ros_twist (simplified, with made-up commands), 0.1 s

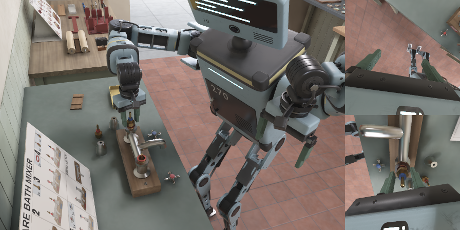R 458 -170 134, 0 1 -100, 100 -6 0, 41. L 338 351 342, 0 0 -100, 0 -100 0, 110. Base. Camera 900 587 850, -51 -60 -62, -79 62 5

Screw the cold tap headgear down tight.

right_twist: {linear: {x: 0.005, y: -0.003, z: -0.004}, angular: {x: 0.00, y: 0.00, z: 1.83}}
right_gripper: {position: 0.041}
left_twist: {linear: {x: 0.000, y: 0.000, z: 0.000}, angular: {x: 0.00, y: 0.00, z: 0.00}}
left_gripper: {position: 0.110}
cmd_vel: {linear: {x: 0.000, y: 0.000}, angular: {z: 0.00}}
